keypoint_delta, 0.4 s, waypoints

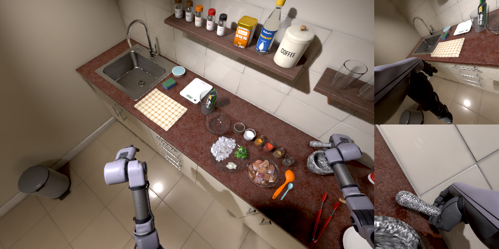R 830 946 427, 32 94 5, 32 -16 93, 20, tips 16 30 124, 22 65 125, 5 64 125, -12 43 56, -28 40 51. L -252 768 272, 0 100 0, 19 0 -98, 96, tips 15 12 123, 26 -105 124, 5 -106 125, -16 -106 122, -40 -102 103. Base. Camera 1896, -2 85 52, 100 2 0

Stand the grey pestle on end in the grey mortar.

R427492521600442501579449476t505534484i499482493m500483492r500500500l500500500 L500500500 B500500500
